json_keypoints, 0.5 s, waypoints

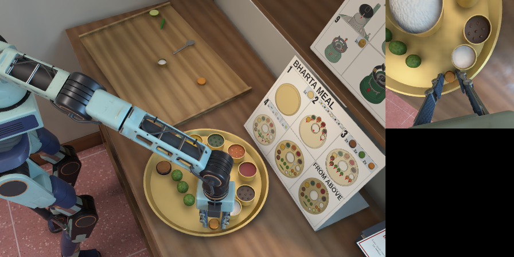R 455 -543 26, 2 1 -100, 86 -51 1, 39. Base. Camera 181 -1020 1151, 25 56 -79, 91 -41 -1
{"arm": {"points": [452.6, -543.9, 146.3, 429.7, -527.9, 26.0, 480.2, -557.5, 26.7]}, "base": [0.0, 0.0, 0.000]}

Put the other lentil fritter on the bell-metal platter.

{"arm": {"points": [453.1, -541.3, 171.2, 429.7, -525.2, 51.0, 480.8, -554.6, 51.5]}, "base": [0.1, 0.0, 0.000]}
